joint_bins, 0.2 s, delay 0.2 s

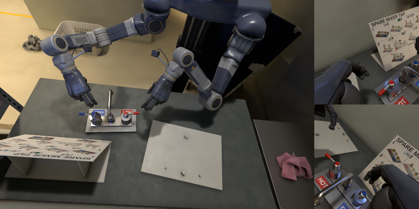R joints 72 66 -54 78 90 -95 -36, 469 -389 199, -12 17 -98, 78 62 2, 70, tips 15 4 124, 24 89 125, 7 89 125, -10 40 66, -21 39 59. L joints -17 48 -43 106 7 -103 76, 418 -142 222, 4 -44 -90, -100 -4 -2, 70, tips 15 -4 124, 24 -89 126, 6 -89 125, -10 -41 65, -21 -39 59. Torso joints 629. Base. Camera 805 -75 828, -52 -2 -85, -24 96 12

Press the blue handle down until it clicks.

141 131 125 123 149 115 142 186 128 128 128 128 128 128 128 128 128 128 128 128 128 128 128 137 114 131 147 126 132 132 186 128 128 128 128 128 128 128 128 128 128 128 128 128 128 128 128 128 128 128
